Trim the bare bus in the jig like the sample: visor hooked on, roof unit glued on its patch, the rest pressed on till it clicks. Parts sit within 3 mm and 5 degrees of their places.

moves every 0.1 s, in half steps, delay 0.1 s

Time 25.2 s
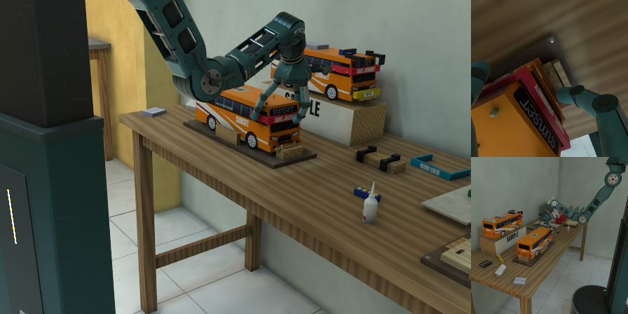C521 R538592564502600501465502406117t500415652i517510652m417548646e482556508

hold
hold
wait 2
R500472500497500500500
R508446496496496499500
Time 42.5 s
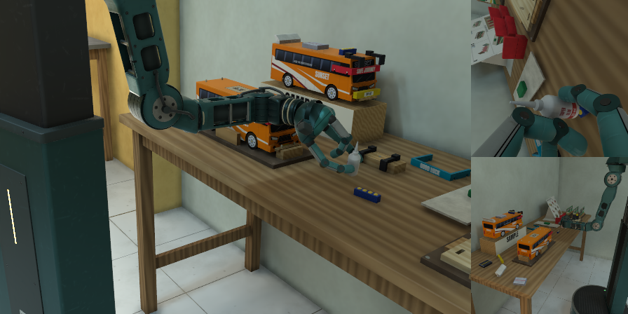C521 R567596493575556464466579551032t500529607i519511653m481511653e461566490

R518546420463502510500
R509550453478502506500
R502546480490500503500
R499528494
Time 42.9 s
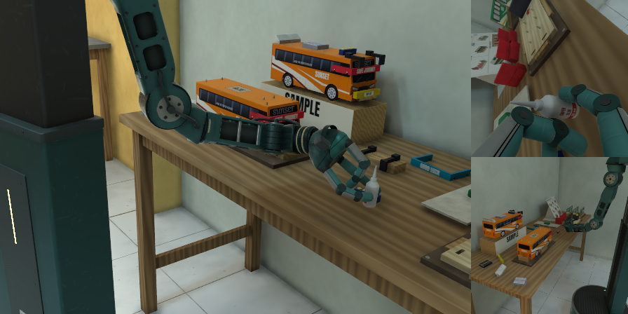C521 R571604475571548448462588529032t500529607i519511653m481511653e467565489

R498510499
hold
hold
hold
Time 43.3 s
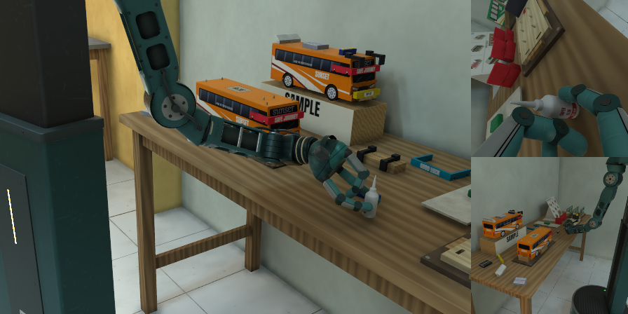C521 R571607475571547448461588527032t500529607i519511653m481511653e468565490

R502506501
R502510501498500499500
R502512501
R502510501
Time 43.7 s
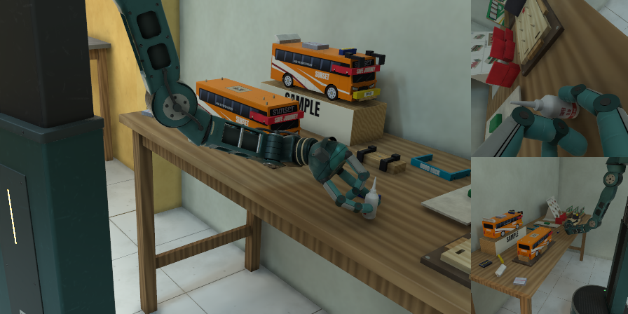C521 R571609475571547448462588527032t500529607i519511653m481511653e469564490

R500510500
R500508500
R500506500
R500506500
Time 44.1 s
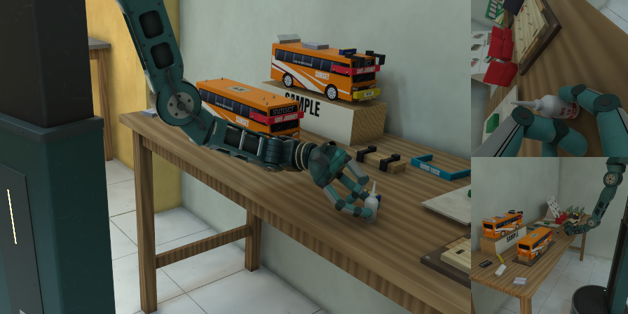C521 R571611475571547448462588527032t500529607i519511653m481511653e471564491

hold
hold
R500502500500500500500
hold
Ri505503500m495503500
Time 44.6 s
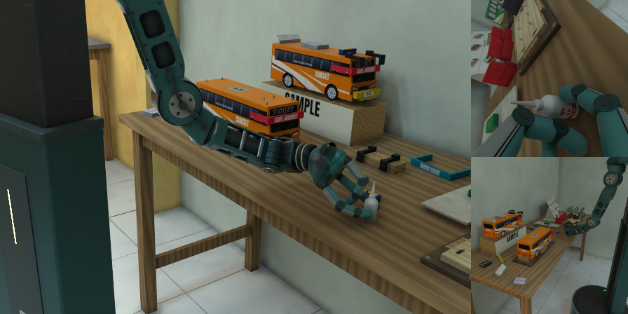C521 R571611475571546448462589527032t500529607i519511653m482511653e472564491

Ri508504502m492504502
Ri509505502m491505502
Ri509505502m491505502
Rm494504500
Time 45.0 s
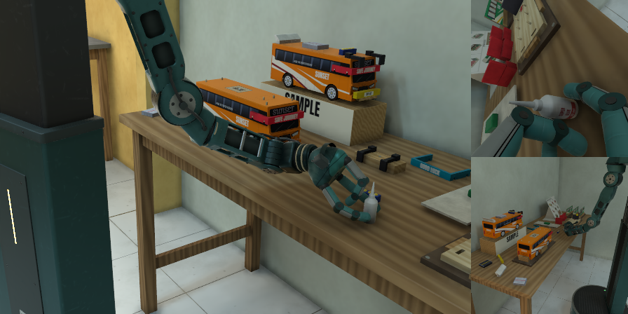C521 R571612475571547448462588527043t500529607i526515655m474515655e472564491

Ri506503500m494503500
Ri505503499m495503499
Ri505503499m494503499
Ri506503499m494504499
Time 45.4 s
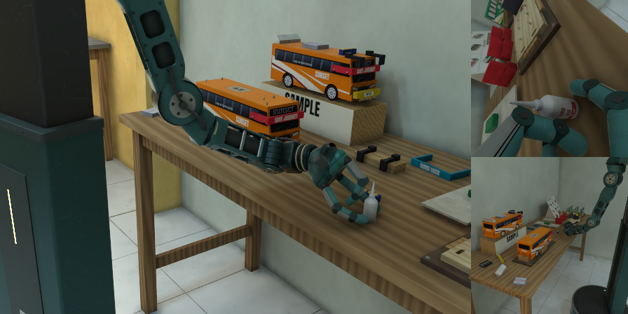C521 R571611475571547448462589527054t500529607i533519654m467519654e472564491

Ri507504500m493504500
Ri507504500m493504500
Ri507504500m493504500
Ri506504499m493504499
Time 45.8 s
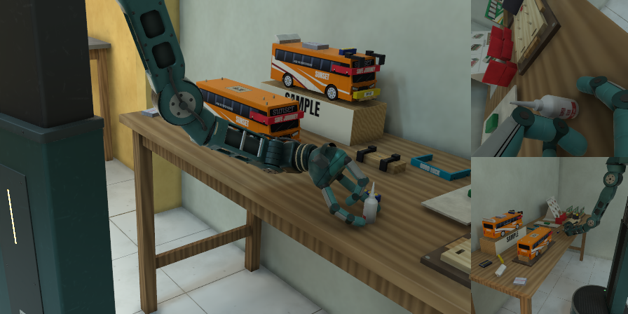C521 R571611475571547448462589527066t500529607i541524654m459524654e472564491

R494496505i506504499m494504499
R477482518501502498500i506504499m494503499
R460468535510502493500
R447458550529504484500
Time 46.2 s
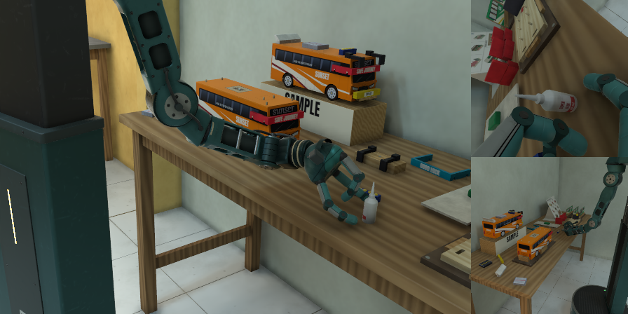C521 R568609478572546448463589528077t500529607i548528653m452528653e469564491

R441456559546506477500
R444464558560508474500
R449474557567510475500
R452482557570510474500
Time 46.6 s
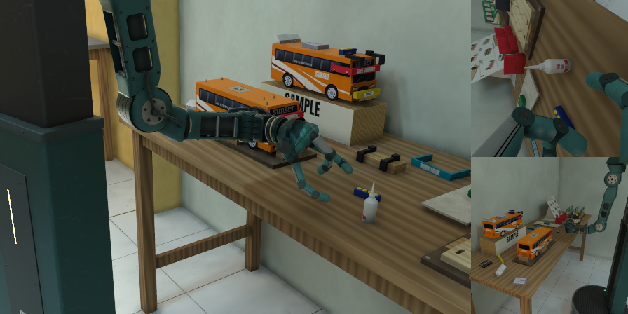C521 R556601490578551463480577561079t500529607i550529653m450529653e456567487

R452488557572512478500
R450490556573512481500
R448492556572512485500
R446494558574514489500
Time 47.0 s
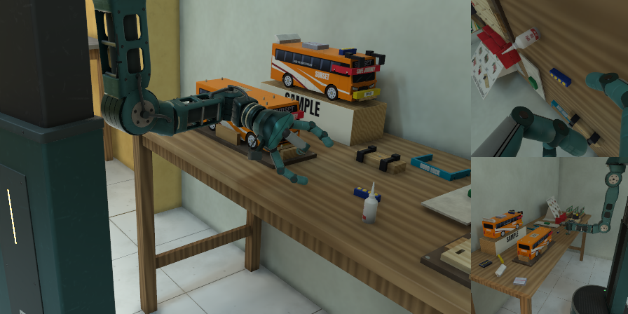C521 R545598503584552484495536593080t500529607i550529653m450529653e450567484

R444498561576516493500
R442500564574518496500
R439502565573520501500
R435506567573522505500
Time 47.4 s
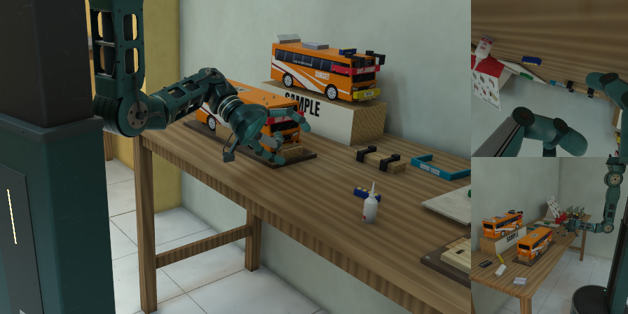C521 R531597519586551504510475596080t500529607i550529653m450529653e446567479

R433510570571526511500
R432514574568530515500
R431516576566534518500
R429516575562540520500
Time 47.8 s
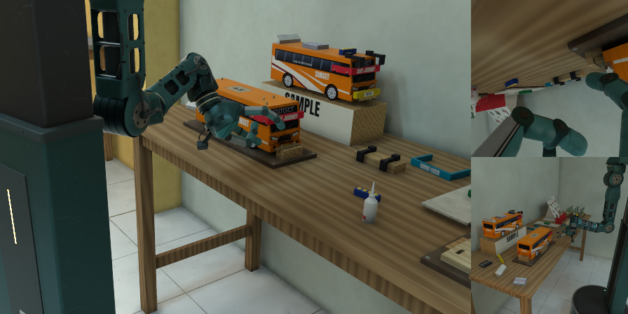C521 R518600533584554512529438573079t500529607i550529653m450529653e447567479

R428512576557544524500
R426508575552548527500
R424500576548552529500
R421490576542554530500
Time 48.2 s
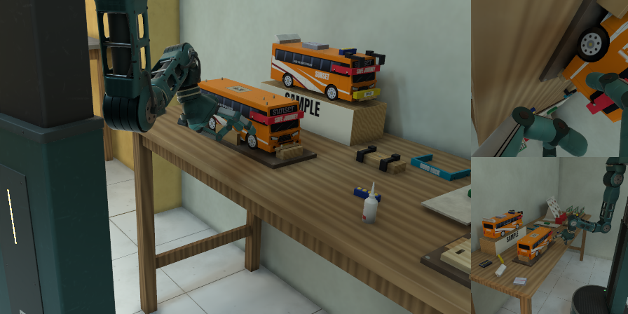C521 R501602549577563509559424528080t500529607i550529653m450529653e450567485

R417480578538556532500
R412470578534556534500
R411464576530556537500
R409462575528558540500
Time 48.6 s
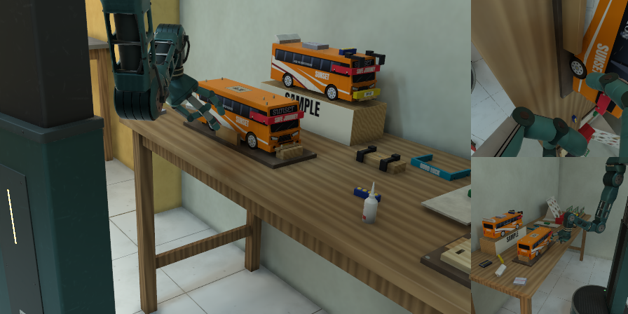C521 R482597565562578499577439480079t500529607i550529653m450529653e451566499

R413462573525556540500
R421466569521550540500
R435474559516542536500
R455482546512532528500
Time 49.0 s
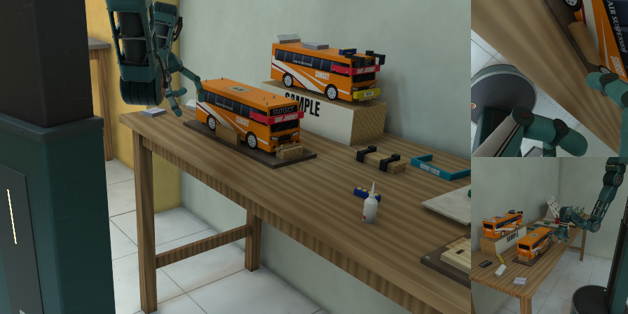C521 R463590580536593494575467442080t500529607i550529653m450529653e451562513

R473490530508520520500
R488496513503510510500
hold
hold
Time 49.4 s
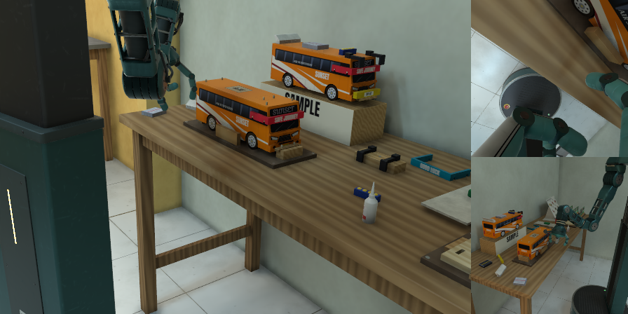C521 R458589585524597494569478431079t500529607i550529653m450529653e452559518

hold
B505500505
B516500515
B529501529
B541502544
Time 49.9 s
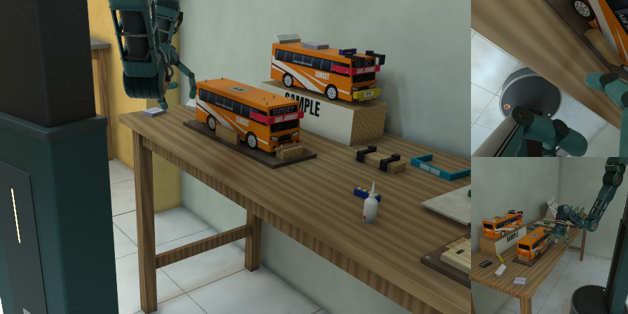C521 R458588587525597495570478432080t500529607i550529653m450529653e453559521

R503504510 B551503553
B558503557
B562504560
B563504562
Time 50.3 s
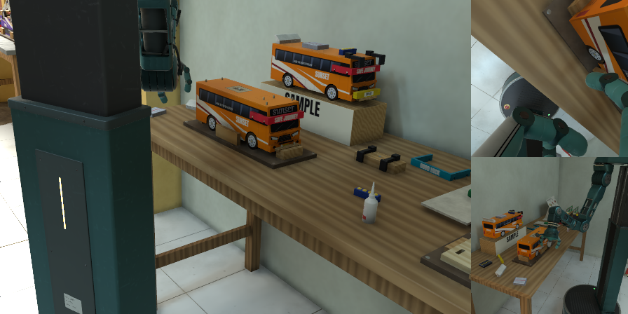C521 R452588607525597498579478443080t500529607i550529653m450529653e457559540

B560504559
B554503553
B546503544
B536502534
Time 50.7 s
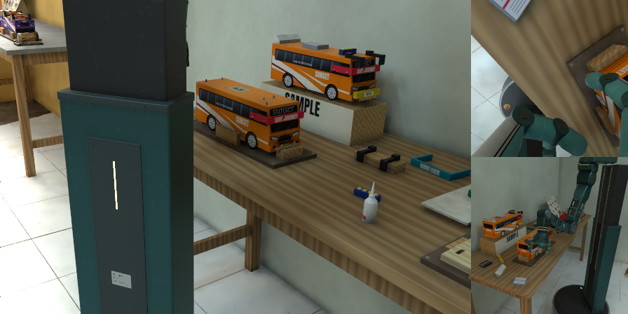C521 R442589629525597502588478458079t500529607i550529653m450529653e458559564

B524501521
B511501508
R501496495
hold
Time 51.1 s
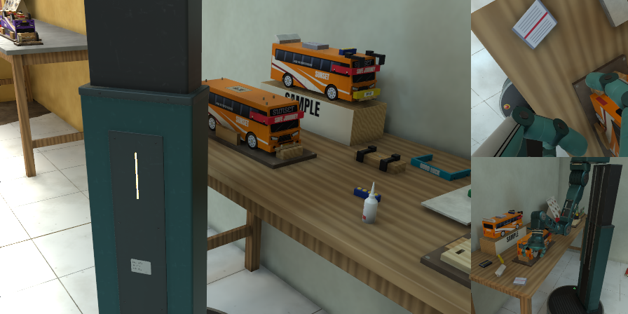C521 R436589639525597504591478465080t500529607i550529653m450529653e457559574

hold
hold
hold
hold
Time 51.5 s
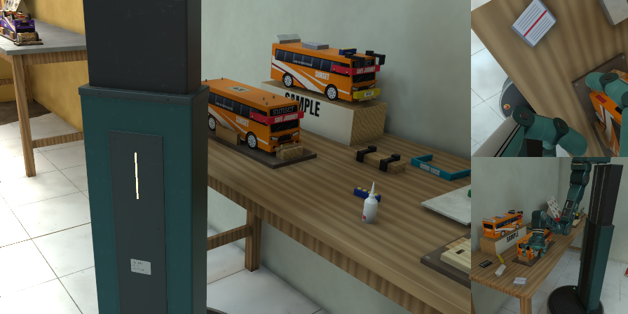C521 R436588638525597504591478465079t500529607i550529653m450529653e457559574

R501500497
hold
hold
R492510526499506505500
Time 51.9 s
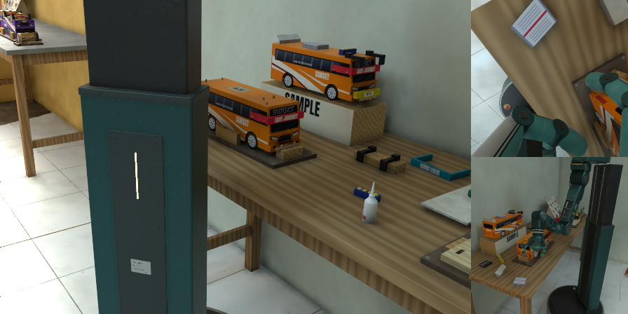C521 R437588638525597504591478465080t500529607i550529653m450529653e457559574

R484520551498512513500
R476532577498518520500
R474542593498522524500
R472536594499524526500
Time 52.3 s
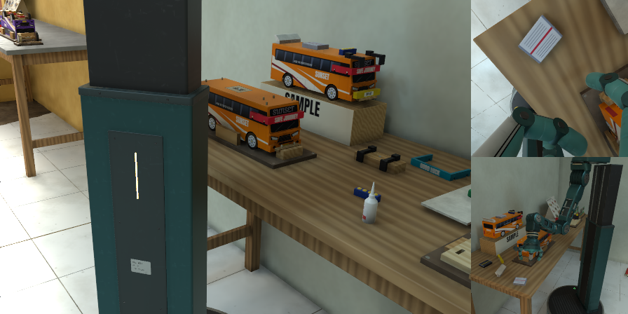C521 R433593647517599501589485458080t500529607i550529653m450529653e457556580

R473528584503522524500
R484532554503514517500
R495538522503506510500
R499526503
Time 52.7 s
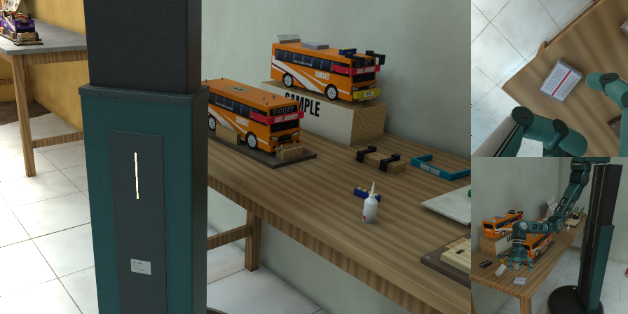C521 R428600664501600498583498445080t500529607i550529653m450529653e457549591

hold
hold
hold
R503514501500502500500
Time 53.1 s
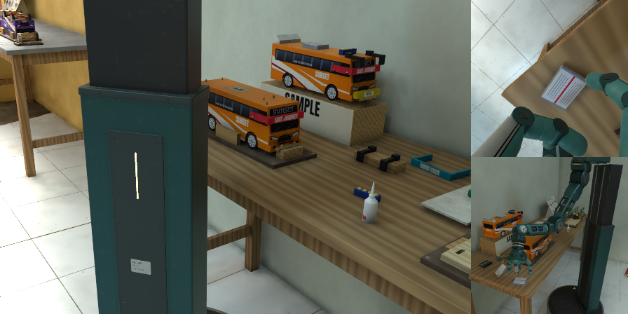C521 R427604665500600500583500444080t500529607i550529653m450529653e457550591

R504526500500504500500
R506534499
R505538497502502499500
R503538498
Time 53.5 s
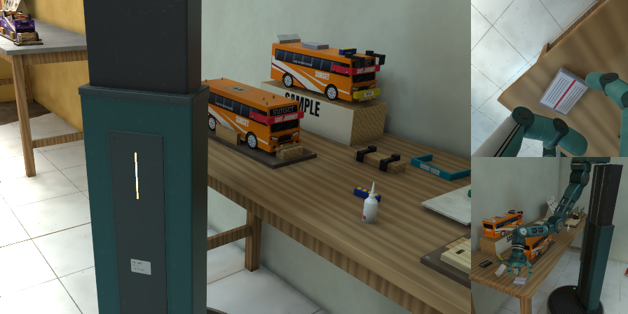C521 R428608665500600500582500443079t500529607i550529653m450529653e458550590

R500534500500502500500
R501526502
R500518500
R500508500
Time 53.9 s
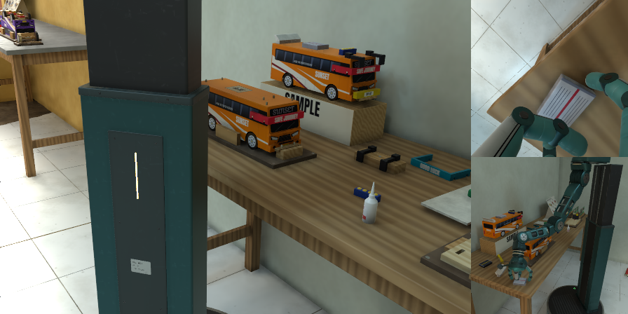C521 R429616664500600500581500442080t500529607i550529653m450529653e458550590

hold
hold
hold
Ri491495500m510494500
Ri490494500
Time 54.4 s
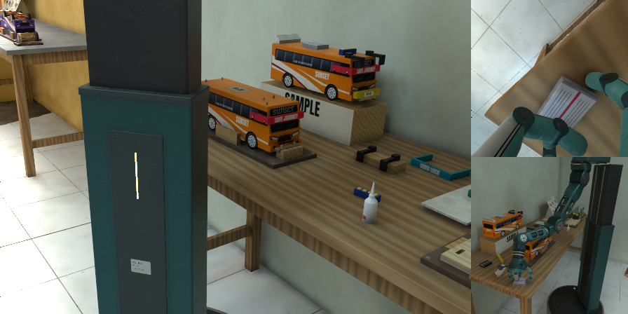C521 R429617664500600500581500442080t500529607i550529653m450529653e457550590

Ri491495500m509495500
hold
Ri493496499m507496499
Ri491495499m509495499
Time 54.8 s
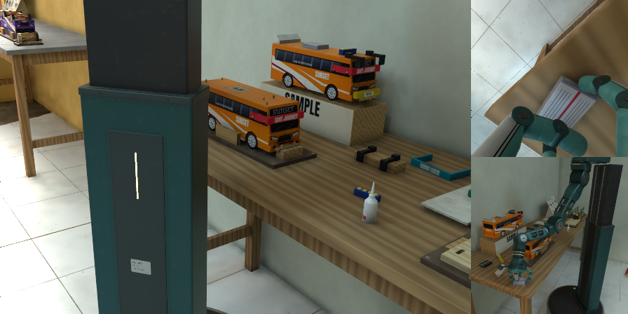C521 R429617664500600500581500442068t500529607i542524653m458524653e457550590

Ri490494499m510494499
hold
hold
R503474498502494496500
R509452495505486492500
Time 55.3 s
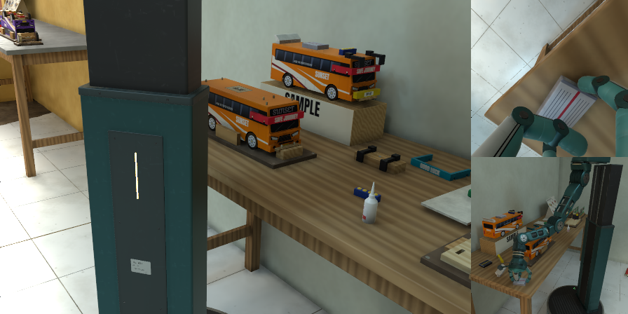C521 R429616664500600500582500442066t500529607i541524653m459524653e458550590

R522450489510470482500
R534462482515454470500
R539472479516442465500
R540480481516438465500
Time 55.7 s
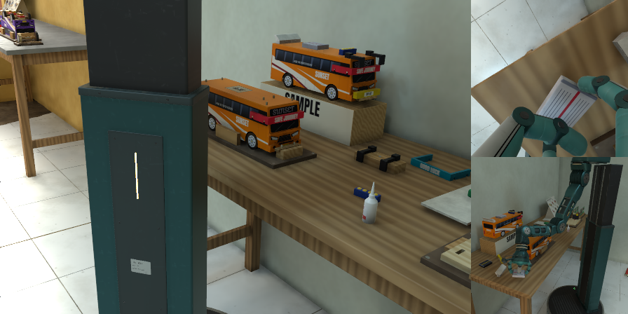C521 R435606662515598512593490465066t500529607i541524653m459524653e458553586

R538482482516436465500
R536480483516436465500
R533478485516434465500
R531476486514434466500
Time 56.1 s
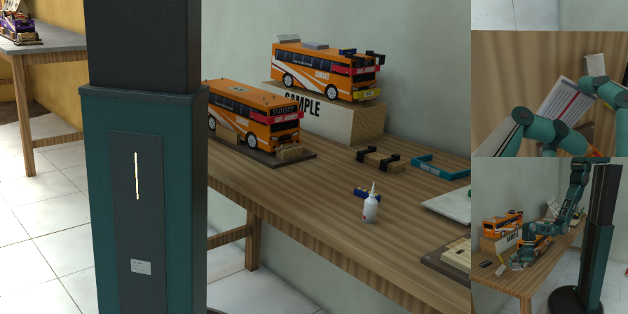C521 R443602659528589535594467509066t500529607i541524653m459524653e459558578

R530476484515434467500
R530476484515434467500
R530474484515434467500
R530470484515436467500
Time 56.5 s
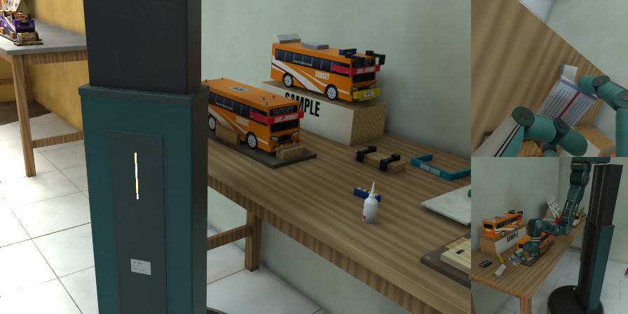C521 R450596656525576560568443545066t500529607i541524653m459524653e462562569

R533468480514436466500
R536468478513436464500
R539468476513438464500
R543466474512440462500
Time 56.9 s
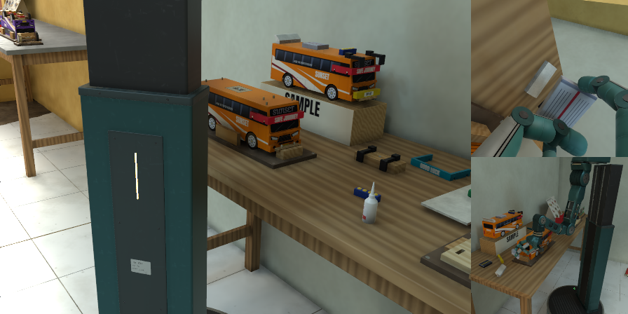C521 R457589652509564576524425561066t500529607i541524653m459524653e465565560

R546464472511442461500
R549462473509444460500
R553460475507448458500
R556460476505450457500
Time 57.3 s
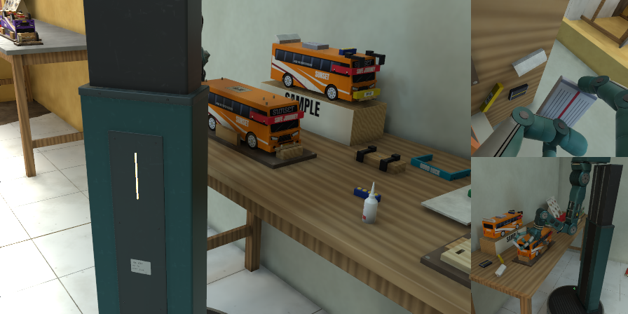C521 R467580646492558581475420555066t500529607i541524653m459524653e468566553

R553464475499450456500
R550470475496450455500
R545476473492448456500
R538480470489448458500
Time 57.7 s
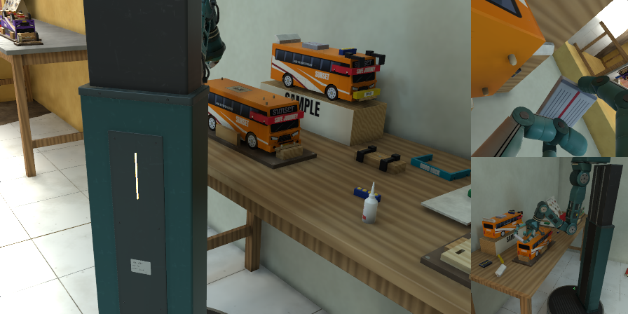C521 R478573640481563575434435537066t500529607i541524653m459524653e470566552

R535486465484446458500
R535490461480444459500
R534494456475442459500
R538496454472442458500
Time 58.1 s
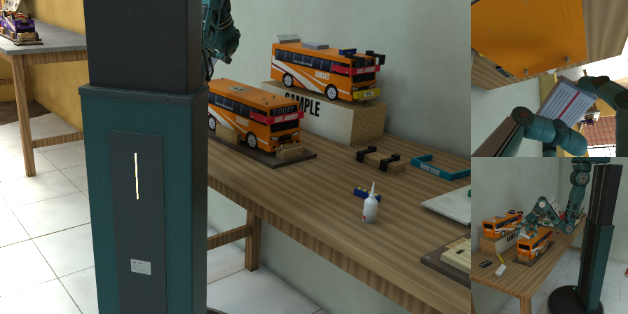C521 R486571632475578557407463510066t500529607i541524653m459524653e472566555

R543498451471442459500
R546496449469444460500
R552496447466444460500
R558498449466446462500
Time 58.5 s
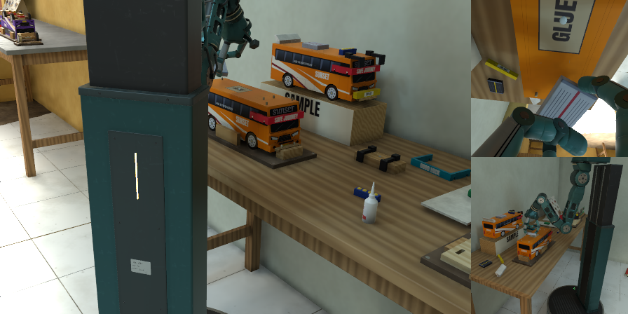C521 R496570620483595528404491473066t500529607i541524653m459524653e475565559

R558504453465450470500
R552514459468456475500
R534530475477472486500
R515538486488488496500
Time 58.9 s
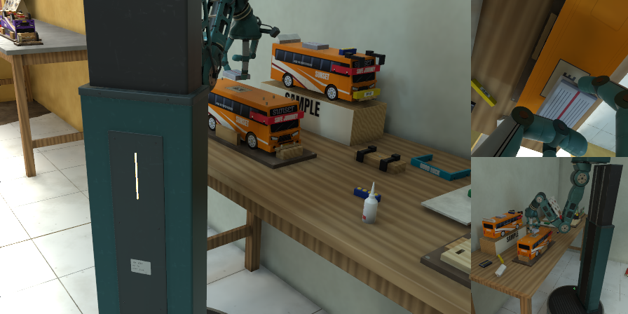C521 R508573610499600501418500443066t500529607i541524653m459524653e477565560

R504526495
hold
hold
hold
R499504503
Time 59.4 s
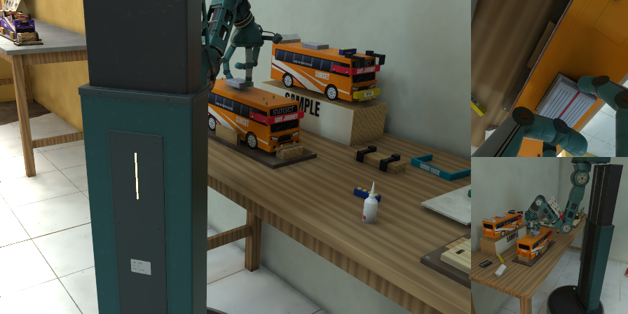C521 R509577609500600498420498440066t500529607i541524653m459524653e476565556

R499510503501498502500
R499512503
R500510500
R500508500
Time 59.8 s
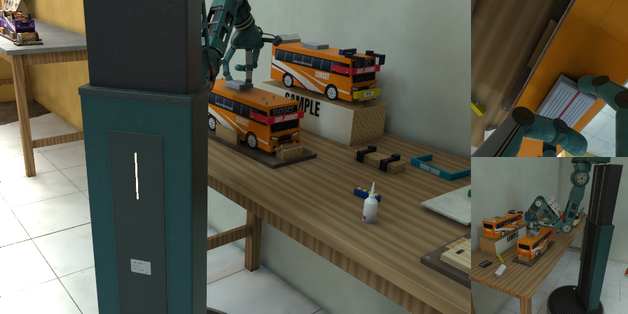C521 R509579609499600498420498440066t500529607i541524653m459524653e476566555

R500506500
R500506500
hold
R500504500
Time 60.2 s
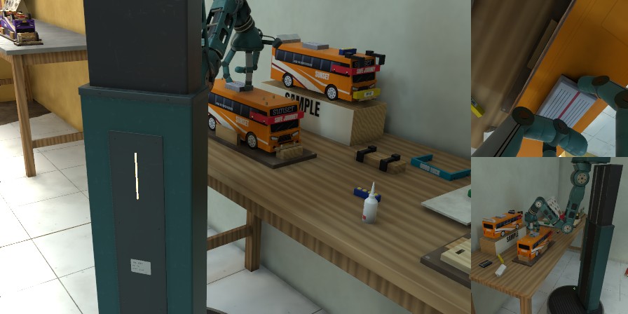C521 R509580609499600498420498440066t500529607i541524653m459524653e475566554

hold
hold
hold
hold
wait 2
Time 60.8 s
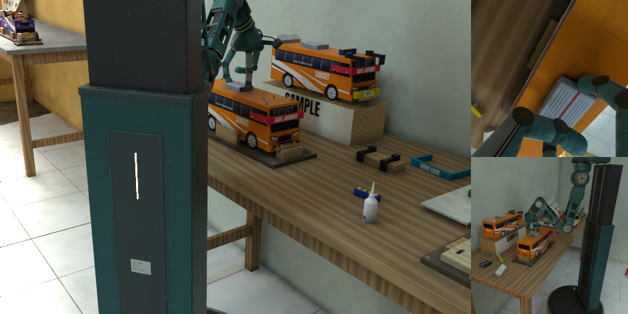C521 R509580609499600498420498440066t500529607i541524653m459524653e475566554

hold
hold
hold
hold
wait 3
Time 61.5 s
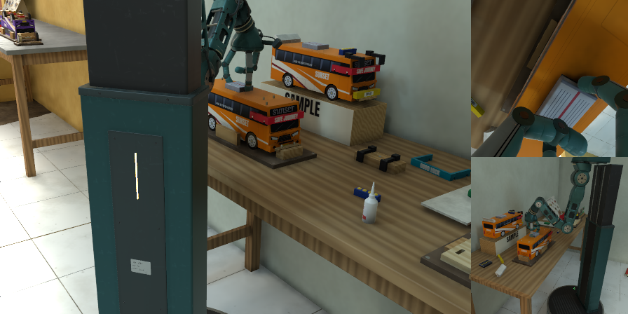C521 R509580609499600498420498440066t500529607i541524653m459524653e475566554

hold
hold
hold
hold
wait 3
